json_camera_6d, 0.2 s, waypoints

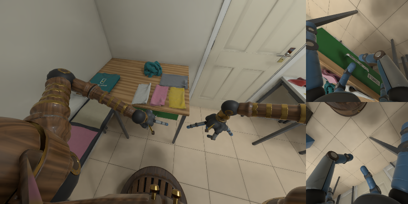R 402 216 743, 0 66 75, 18 -74 65, 40, tips 0 -30 179, 146 0 157, 0 30 178, -146 0 157. L -22 148 843, 21 23 95, -26 95 -18, 20, tips 0 21 176, 140 0 162, 0 -19 174, -140 0 162. Base. Head 11 49. Camera 1484, 0 -65 -76
{"right": {"position": [0.402, 0.216, 0.743], "rotation": [-0.983, -0.140, 0.120, 0.185, -0.741, 0.646], "gripper": 0.040, "thumb": [0.000, -0.030, 0.179], "index": [0.146, 0.000, 0.157], "middle": [0.000, 0.030, 0.178], "ring": [-0.146, 0.000, 0.157]}, "left": {"position": [-0.022, 0.148, 0.843], "rotation": [0.943, 0.209, -0.258, -0.259, 0.950, -0.176], "gripper": 0.020, "thumb": [0.000, 0.021, 0.176], "index": [0.140, 0.000, 0.162], "middle": [0.000, -0.019, 0.174], "ring": [-0.140, 0.000, 0.162]}, "base": [0.000, 0.000, 0.000], "head": [0.184, 0.855]}

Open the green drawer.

{"right": {"position": [0.402, 0.216, 0.743], "rotation": [-0.983, -0.139, 0.120, 0.184, -0.748, 0.638], "gripper": 0.041, "thumb": [0.000, -0.030, 0.179], "index": [0.146, 0.000, 0.158], "middle": [-0.001, 0.032, 0.178], "ring": [-0.147, 0.000, 0.157]}, "left": {"position": [-0.053, 0.146, 0.865], "rotation": [0.939, 0.201, -0.278, -0.183, 0.979, 0.087], "gripper": 0.035, "thumb": [0.000, 0.027, 0.179], "index": [0.146, 0.000, 0.157], "middle": [0.000, -0.027, 0.179], "ring": [-0.146, 0.000, 0.157]}, "base": [-0.001, 0.000, 0.000], "head": [0.184, 0.855]}
